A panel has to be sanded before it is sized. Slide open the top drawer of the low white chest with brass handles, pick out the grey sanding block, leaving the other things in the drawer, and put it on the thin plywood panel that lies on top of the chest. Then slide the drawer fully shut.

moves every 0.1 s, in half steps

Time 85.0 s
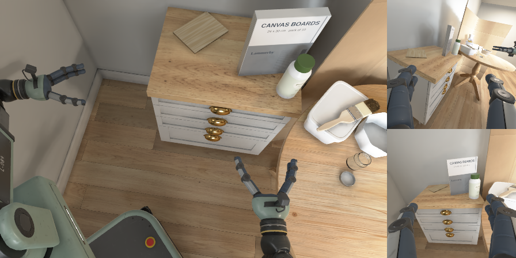C567 R554665297504516599600505495126t500425646i512574647m488574647e532647224 L417674362596515522525480405126t500575645i512426647m488426647e369656328

Rt500501500i500499500m500499500 L500498500
R495506519501498486500t500505500i500495500m500495500
R486516550503498462500t500506500i500494500m500494500
R479526582505496439500t500507501i500498500m500498500
R473534600505496424500t500513503i500490502m500490502
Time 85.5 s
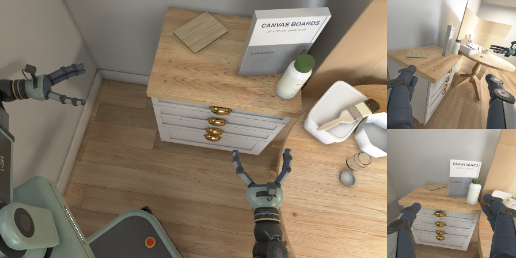C567 R552667306506513599598482496119t500433646i512568647m488568647e530650230 L417674362596515522525480405126t500575645i512426647m488426647e369656328

R470536609506496418500t500509500i500490500m500490500
R467540612504496417500t500505499i500496500m500496500
R466538610502496416500t500503500i500497500m500497500
R467540609502498416500t500498499i500498499m500498499
R467538609500498418500t500506499i500491499m500491499
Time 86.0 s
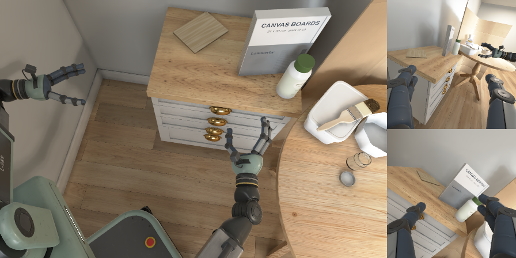C567 R546675330509506599571430498101t500440647i512558647m488558647e525660249 L417674362596515522525480405126t500575645i512426647m488426647e369656328

R467538609500500418500t500508499i500491499m500491499 L502498499
R466536607498502419500t500509499i500490499m500490499
R468536606497502420500t500507500i500488500m500488500
R468534603497502423500t500506500i500488500m500488500
R470534599498504424500t500506500i500489500m500489500
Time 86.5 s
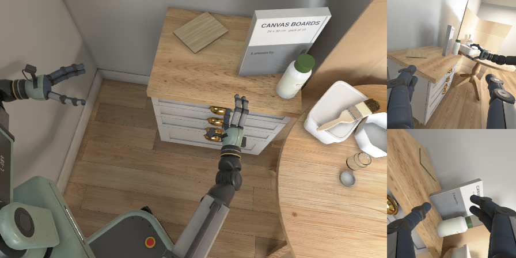C567 R539683352513502599521402499072t500452646i512541647m488541647e520670270 L417674362596515522525480405126t500575645i512426647m488426647e369656328

R476526579498504440500t500507500i500495500m500495500
R485516545t500507500i500496500m500496500
Rt500508500
R500500503499500496500t500505499i500492499m500492499
Rt500503500i500499500m500499500
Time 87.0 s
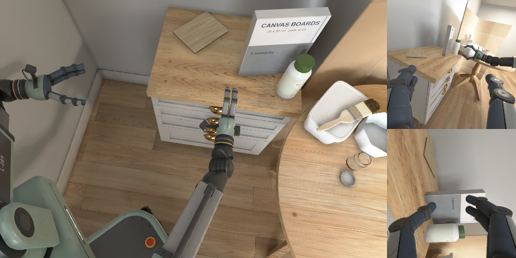C567 R536686360514500599500400500054t500462645i512533646m488533646e517675280 L417674362596515522525480405126t500575645i512426647m488426647e369656328

Rt500509498i500494499m500494499
Rt500501500i500502500m500502500
hold
hold
R503496497
hold
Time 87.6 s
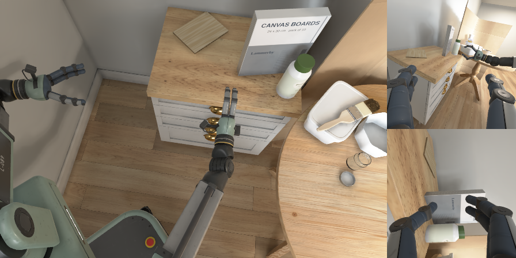C567 R536686361514500599500400500054t500464645i512535646m488535646e517675280 L417674362596515522525480405126t500575645i512426647m488426647e369656328

hold
hold
R500500500 L502500499
R500506500 L502504499
R500514500e500516500 L502512499e500514500
R502526499e500528500 L503524500e500526500
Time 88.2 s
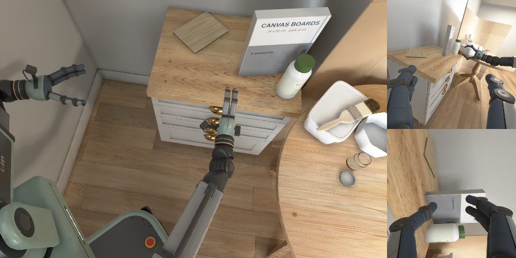C567 R537687360514500599500400500054t500464645i512535646m488535646e517675280 L417675362596515522525480405126t500575645i512426647m488426647e369657328

R502536499e502540499 L503536500e500540500
R502546499e502548499 L502546499e500548500
R502556499e500558500 L502556499e500558500
R502568499e500568500 L500566500e498566501
R500570500e501570502 L500570500e498570501
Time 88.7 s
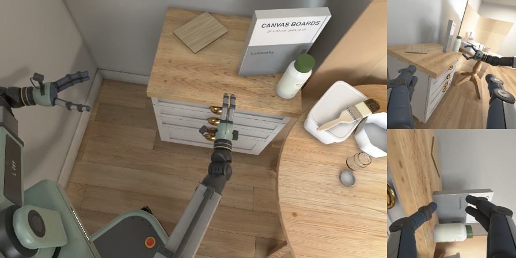C567 R537697360514500599500400500054t500464645i512535646m488535646e517686280 L417686362596515522525480405126t500575645i512426647m488426647e369667328

R500564500e500566500 L500564500e498564501
R500560500e500562500 L502560499e500562500
R502558499e500560500 L502556499e500558500
R502556499e502558499 L502556499e500558500
R502556499e502558499 L502556499e500558500
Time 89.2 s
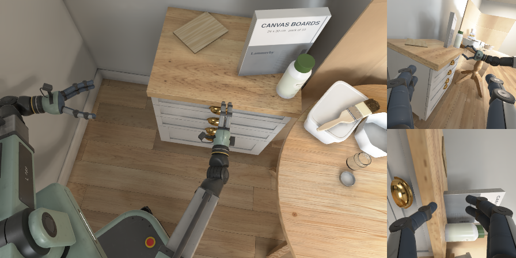C567 R537711360514500599500400500054t500464645i512535646m488535646e517700280 L417699362596515522525480405126t500575645i512426647m488426647e369681328

R502556499e500558500 L502556499e500558500
R502560499e500562500 L502558499e500560500
R500558500e500560500 L500558500e500560500
R500554500e500556500 L500554500e500556500
R500548500e500550500 L500548500e500550500
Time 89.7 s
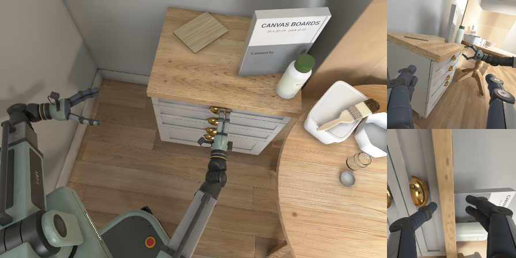C567 R537723360514500599500400500054t500464645i512535646m488535646e517712280 L417712362596515522525480405126t500575645i512426647m488426647e369693328

R502546499e500548500 L502544499e500546500
R502550499e500552500 L502548499e500550500
R502554499e500556500 L502552499e500554500
R500554500e500556500 L500554500e500556500
R500550500e500554500 L500552500e500554500
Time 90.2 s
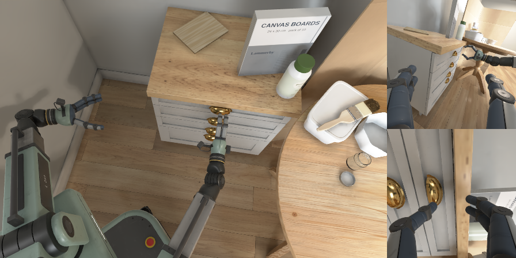C567 R537734360514500599500400500054t500464645i512535646m488535646e517723280 L417723362596515522525480405126t500575645i512426647m488426647e369704328

R500550500e500554500 L500552500e500554500
R502552499e500554500 L502552499e500554500
R502548499e502552499 L502546499e502550499
R502540499e502544499 L502538499e502542499
R500528500 L502528499
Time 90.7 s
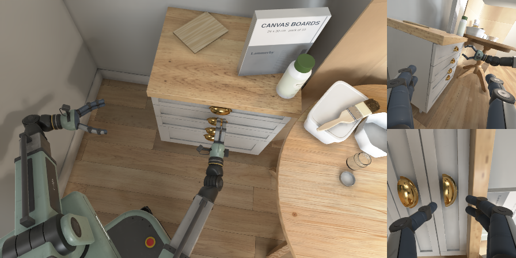C567 R537745360514500599500400500054t500464645i512535646m488535646e517734280 L417733362596515522525480405126t500575645i512426647m488426647e369715328

R500516500
hold
hold
hold
L500500500
hold
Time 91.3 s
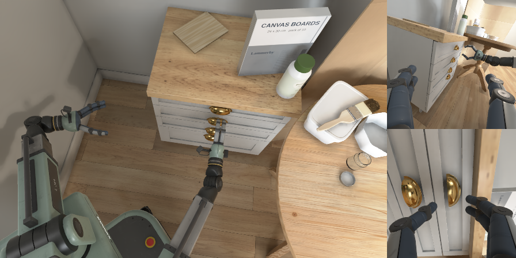C567 R537747360514500599500400500054t500464645i512535646m488535646e517736280 L417735362596515522525480405126t500575645i512426647m488426647e369717328

hold
R502498519t500501500
R500498538t500506499i500496500m500496500
R501496558t500504500
R503496564t500505500i500496500m500496500
R506496562t500504501i500496501m500496501
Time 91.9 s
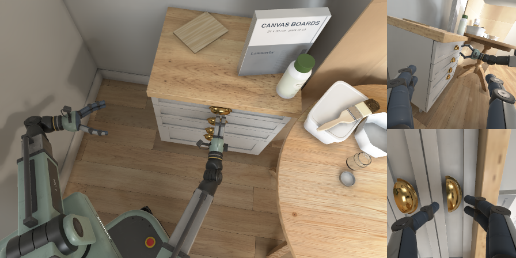C567 R537746368514500599500400500046t500468645i512531646m488531646e518736287 L417735362596515522525480405126t500575645i512426647m488426647e369717328

R506496555t500504500i500496500m500496500
R504498540t500505500i500495500m500495500
R504500527t500505500i500495500m500495500
Ri500495500m500495500
R502498506t500505499i500497499m500497499
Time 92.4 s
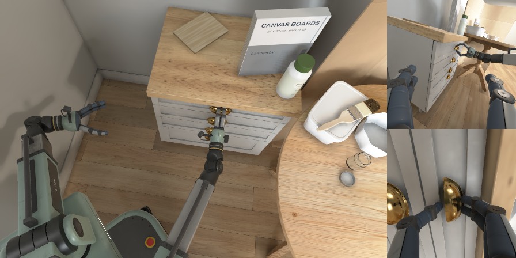C567 R538746377514500599500400500033t500475645i512525647m488525647e519736296 L417735362596515522525480405126t500575645i512426647m488426647e369717328

Rt500511497i500492498m500492498
Rt500510500i500490500m500490500
Rt500502501i500497501m500497501
Rt500497501i500501500m500501500
Rt500507496i500494497m500494497
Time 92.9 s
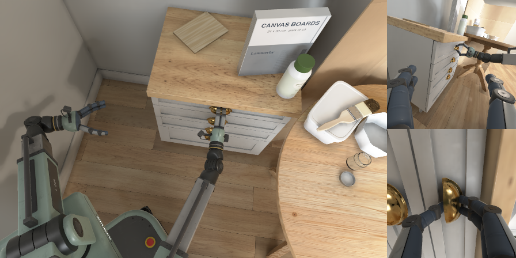C567 R538746377514500599500400500022t500482645i512521647m488521647e519736296 L417735362596515522525480405126t500575645i512426647m488426647e369717328

Rt500517492i500486495m500486495
Rt500521490i500482493m500482493
hold
Rt500518491i500482493m500482493
R500500487t500517492
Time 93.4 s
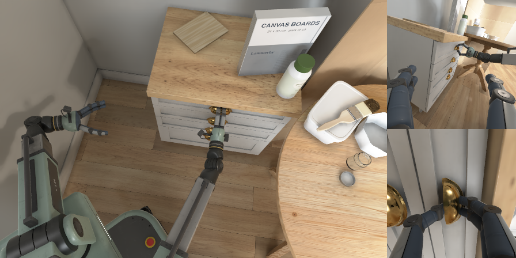C567 R538746378514500599500400500012t500489642i512517645m488517645e519736296 L417735362596515522525480405126t500575645i512426647m488426647e369717328

R498500476
R496500457
R493500431
R489500404500498500500t500518490
R486500388500496500500
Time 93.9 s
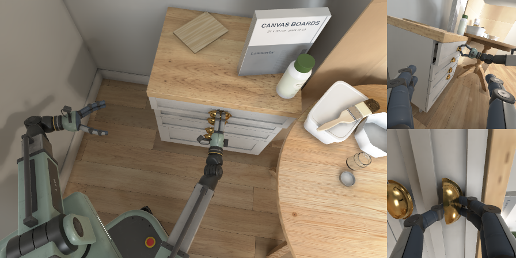C567 R537746370514499599500400499011t500489643i512517645m488517645e518736289 L417735362596515522525480405126t500575645i512426647m488426647e369717328

R487500382498494501500
R487500382497494500500
R487500382497492500500
R487500382497492500500
R485502383498490501500
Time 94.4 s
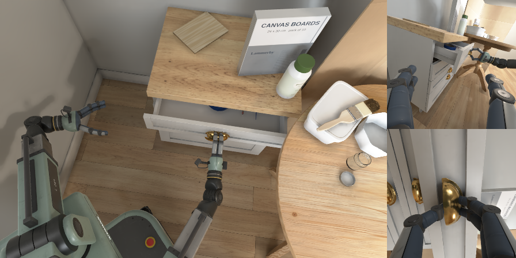C567 R533746345510499600499400499011t500489643i512517645m488516645e516735266 L417735362596515522525480405126t500575645i512426647m488426647e369717328

R485502383497490503500
R485502383496490501500
R485500383496490501500
R485500383497490500500
R485502383497490500500
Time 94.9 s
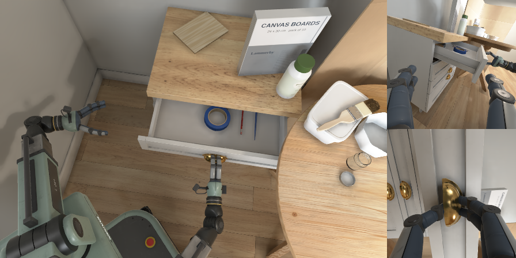C567 R530746321504499600500400499011t500489643i512517646m488516644e514733244 L417735362596515522525480405126t500575645i512426647m488426647e369717328

R486502388497490500500
R487502395t500519491i500482493m500485496
R487502408496492501500
R491500425
R493500447
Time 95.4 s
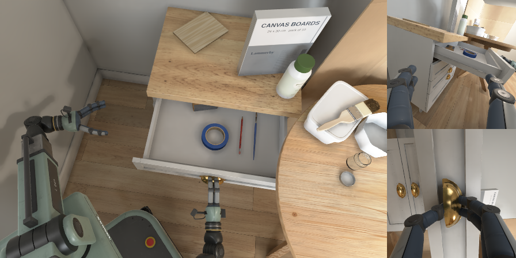C567 R527746300500499600500400499011t500489643i512517646m488516644e512732226 L417735362596515522525480405126t500575645i512426647m488426647e369717328

hold
R498500488497496500500
hold
hold
hold
L532490495502502499500
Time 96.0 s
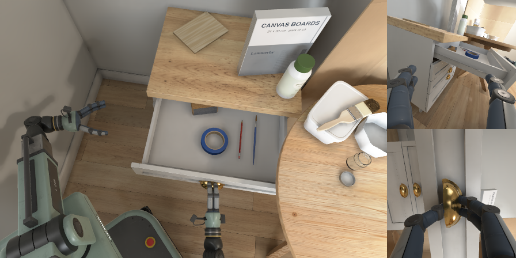C567 R527746297500499600500400499011t500489643i512517646m488516644e512731223 L417735362596515522525480405126t500575645i512426647m488426647e369717328

Rt500519489i500481491m500486497 L565480491504504499500
L604468488506508498500
L625460486506510498500
L638458483505510496500
L643460482506510495500
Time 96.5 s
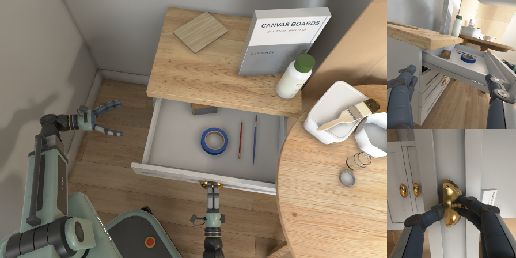C567 R527746297500499600500400499011t500489643i512517646m488516644e512731223 L437730360598513518520483403126t500575645i512426647m488426647e385713327

L644464481507508497500
L644466481507508497500
L646472480506508498500
L649480480506508498500
L650490481504506499500
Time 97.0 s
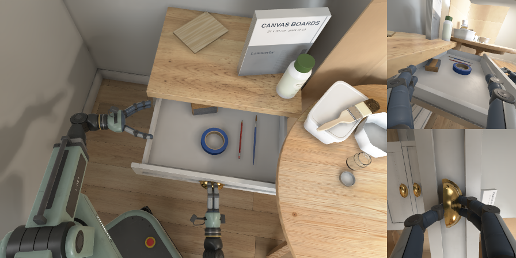C567 R527746297500499600500400499011t500489643i512517646m488516644e512731223 L467723355599510512513487402126t500575645i512426647m488426647e408709325

L650498481
Ri500480491m500487498 L650504481504500502500
L649510480504496505500
L649514480503492507500
L646516480502488509500
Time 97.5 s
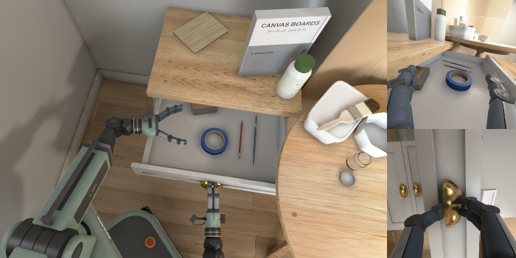C567 R527746297500499600500400499011t500489643i512517646m488516644e512731223 L499724351599511512513490401126t500575645i512426647m488426647e432709321

L643518482502482512500
L634518484500474513500
L623518490500466513500
L609514491499460514500
L590512499499454514500
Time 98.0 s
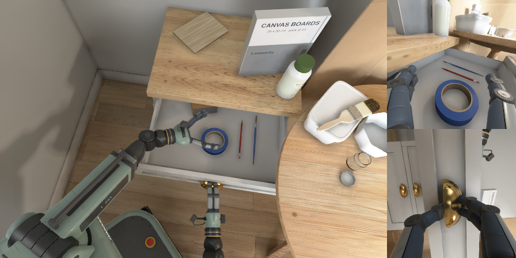C567 R527746297500499600500400499011t500489643i512517646m488516644e512731223 L526728348593520530532492406126t500575645i512426647m488426647e456708311

L567510503497448515500
Ri500479490m500488499 L542508507496442514500
L523506510496440514500
L507506512494438512500
L497508515491436515500
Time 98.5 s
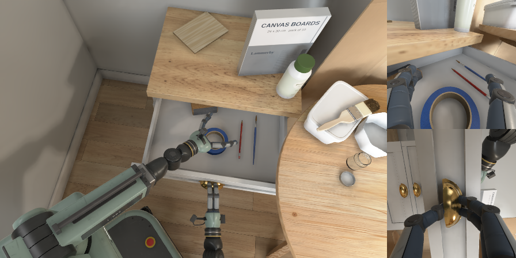C567 R527746297500499600500400499011t500489643i512517646m488516644e512731223 L535730351572529563567495426126t500575645i512426647m488426647e473705297

L490510516487434516500
L485512517484434515500
L481512518483434514500
L477512519482434512500
L475510520480434511500
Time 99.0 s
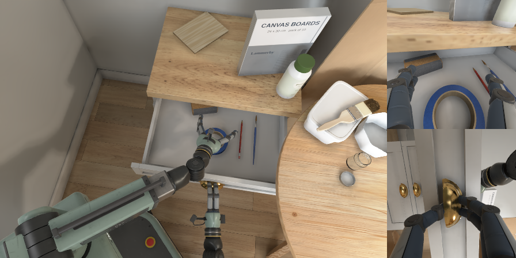C567 R527746297500499600500400499011t500489643i512517646m488516644e512731223 L531733355533543584594497465126t500575645i512426647m488426647e490701292

L475512520479432509500
L475510520479432506500
Rt500520488i500479489m500489499 L475510517481434505500
L482506512487452503500
hold
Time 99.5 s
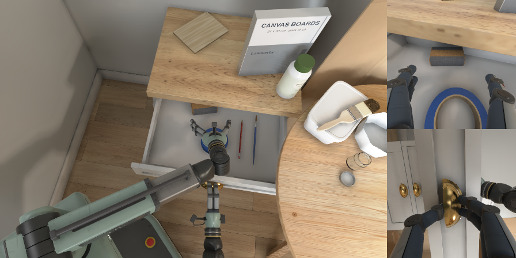C567 R527746297500499600500400499011t500489643i512517646m488516644e512731223 L525736359491555583599500511126t500575645i512426647m488426647e509698297

hold
L498498501
hold
hold
Ri500478489m500490500
hold
L500498500
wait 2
L495510525
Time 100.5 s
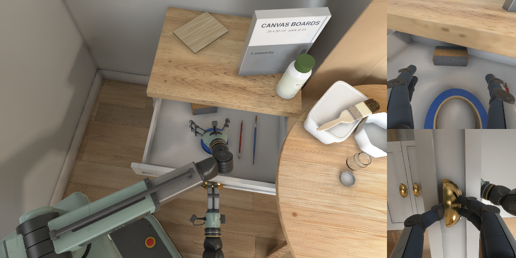C567 R527746297500499600500400499011t500489643i512517646m488516644e512731223 L525736359488556582599500514126t500575645i512426647m488426647e510698298

L490522552503500500500
L485536574
L486540578503500500500t500499500i500501500m500501500
L488538574t500495502i500504502m500504502
L490532564t500496500i500505500m500505500
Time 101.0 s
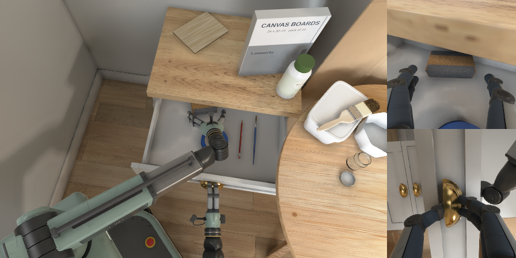C567 R527746297500499600500400499011t500489643i512517646m488516644e512731223 L522743374488555583599500515126t500572646i512428647m488428647e509704309

Ri500478488m500491500 L492524548t500498501i500502501m500502501
L494516533t500494502i500504501m500504501
L497510518t500499500i500499500m500499500
L498504510t500495501i500504501m500504501
Lt500491502i500508502m500508502
